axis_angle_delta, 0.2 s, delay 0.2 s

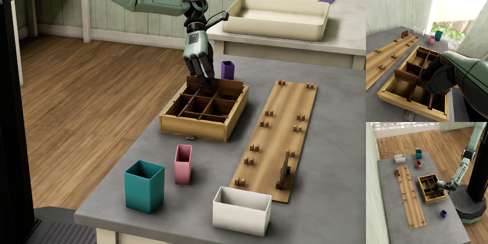R 577 180 81, 36 -10 -93, -13 -99 6, 1, tips 20 45 148, 31 65 150, 8 65 150, -14 52 68. Base. Camera 840 -1555 748, -18 89 -42, 98 21 2

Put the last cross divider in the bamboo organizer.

position: 0.0 0.0 -0.4; rotation: 0.99 0.16 0.03 0.1; gripper: 0.0; thumb: 0.2 1.6 -0.5; index: -0.2 -0.8 -0.3; middle: -0.1 -0.8 -0.4; ring: 0.0 0.0 0.0
base: 0.0 0.0 0.0
